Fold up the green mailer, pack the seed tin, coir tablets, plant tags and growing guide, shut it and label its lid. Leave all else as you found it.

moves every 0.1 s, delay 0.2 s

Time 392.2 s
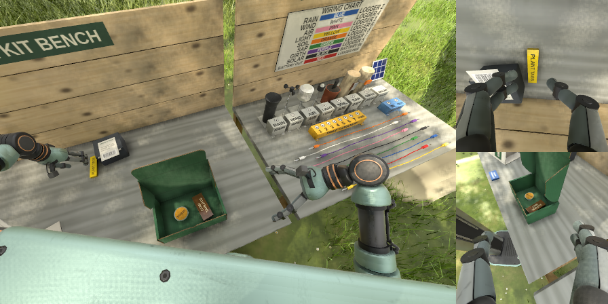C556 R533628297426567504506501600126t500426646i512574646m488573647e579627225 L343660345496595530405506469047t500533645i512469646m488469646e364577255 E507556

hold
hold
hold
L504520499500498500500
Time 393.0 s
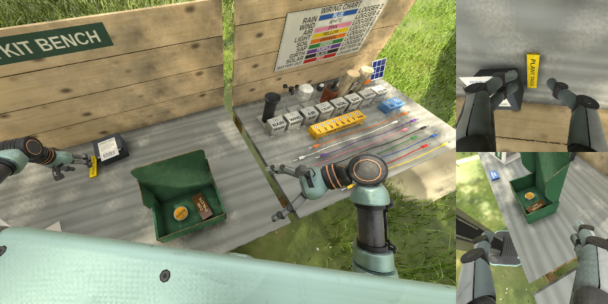C556 R532628298426567504506501600126t500426646i512574646m488573647e578627226 L343669346496595530406506467047t500533645i512469646m488469646e369587257 E507556

L501523501t500496500i500504500m500504500
R501499498 L501513500t500488500i500512500m500511500
L501506499t500488500m500511500
Lt500498500i500501500m500501500
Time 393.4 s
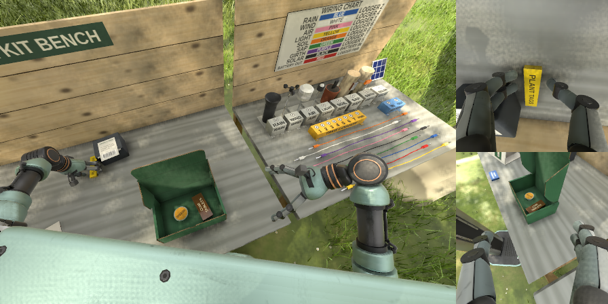C556 R533628297426567504506501600126t500426646i512574646m488573647e578627225 L344684347496595529406507466045t500532645i512469646m488470646e378599263 E507556

Lt500494498i500505499m500505499
Lt500487495i500510497m500510497
Lt500480492i500516495m500515495
Lt500483494i500516495
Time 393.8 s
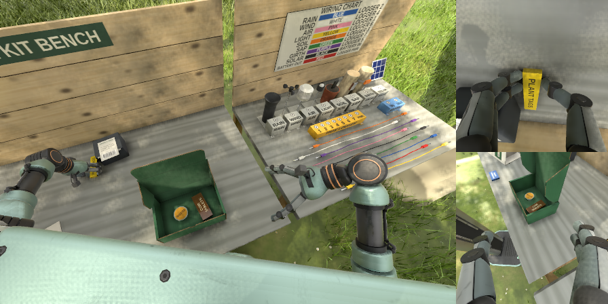C556 R532628298426567504506501600126t500426646i512574646m488573647e578627226 L343685347496595530406506466028t500523645i512477646m488477646e379600264 E507556

Li500516495m500511497
L500500499m500510498
L500497498
L501486497
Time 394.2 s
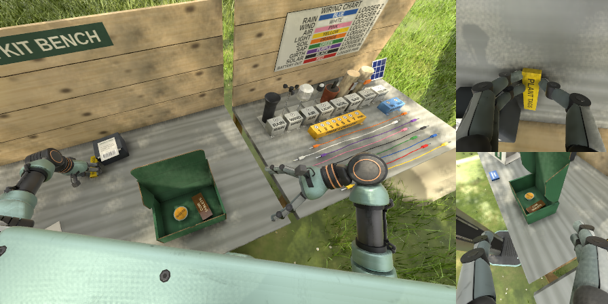C556 R532628298426567504506501600126t500426646i512574646m488573647e578627226 L343685348496595530406506466022t500519644i512478646m488482645e379600264 E507556

L501473496t500487495i500515495m500508498
L501460496t500491497i500513496m500505498
L502454495
L503452496t500489496m500506498
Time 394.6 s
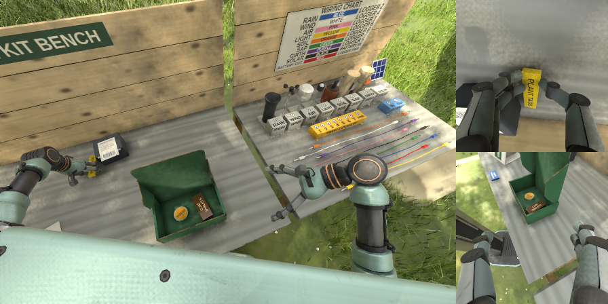C556 R532628298426567504506501600126t500426646i512574646m488573647e578627226 L344680347495595530406506466022t500519644i512478646m488482646e376596260 E507556

L503455497t500487495i500515495m500507497
L503471498t500485494i500516494m500509497
Lt500484494i500517494
L501498499t500490496i500513496m500505498
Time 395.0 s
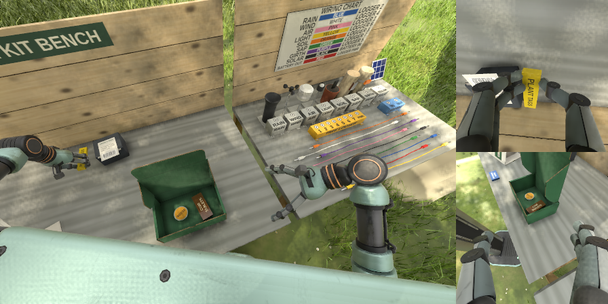C556 R532627298426567504506501600126t500426646i512574646m488573647e578627226 L344662346495595530406506466022t500519644i512478646m488482646e365580256 E507556

hold
hold
B497495503
B493487509
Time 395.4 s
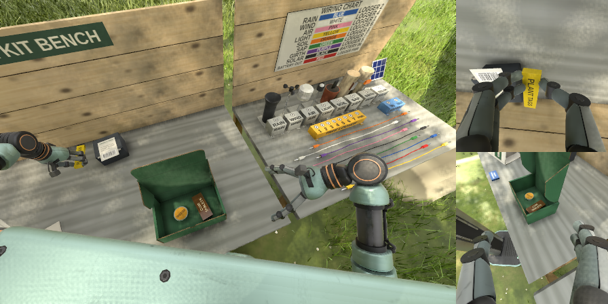C556 R532627298426567504506501600126t500426646i512574646m488573647e578627226 L344659345496595530406506466022t500520644i512478646m488482645e364576255 E507556

B487476517
B483467523
B478458528
B475451533
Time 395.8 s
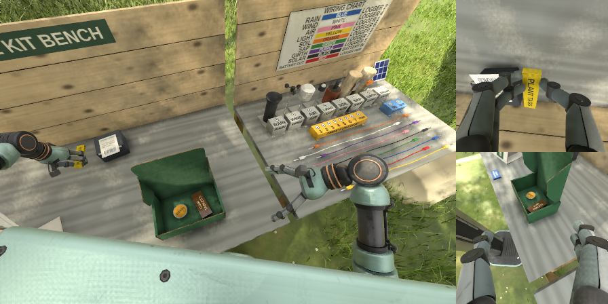C557 R533627297427568504506501600126t500426646i512574646m488573647e580627224 L345660345496596529406506466022t500520644i512478646m488482645e365575254 E507556

B472444538
B471441540
B469439542
B468437543
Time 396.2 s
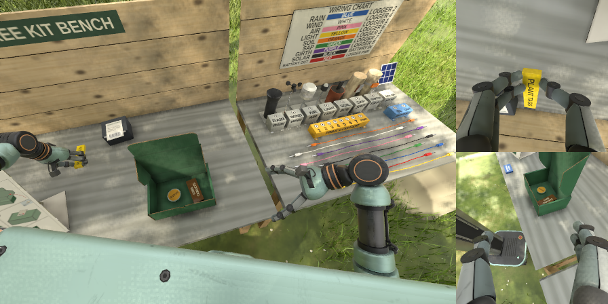C556 R533627297426567504506501600126t500426646i512574646m488573647e579627225 L345659345496595529406506466022t500520644i512478646m488482645e364575255 E507556

B469436543
B470439541
B472444538
B474449535
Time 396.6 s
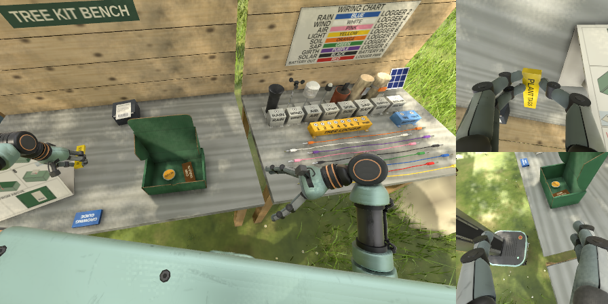C556 R533627298426567504506501600126t500426646i512574646m488573647e579627226 L345660346496595530406506466022t500520644i512478646m488482645e364576256 E507556

B478455531
B482464525
B486474519
B491484512
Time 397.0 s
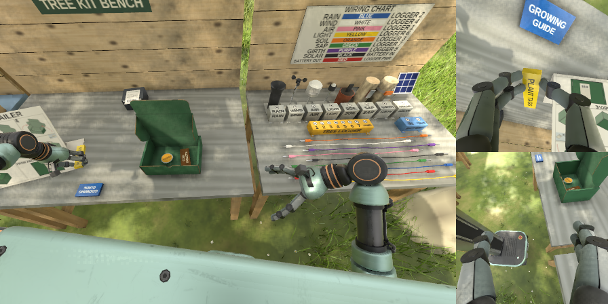C556 R532627298426567504506500600126t500426646i512574646m488573647e577627227 L344659346496595530406506466022t500520644i512478646m488482645e363576256 E507556

B496493505
hold
hold
hold
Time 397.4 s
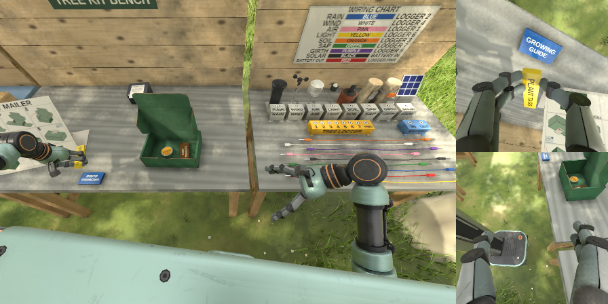C556 R532627298426567504506500600126t500426646i512574646m488573647e577627227 L344659346495595530406506466022t500520644i512478646m488482645e363576256 E507556

hold
hold
hold
hold
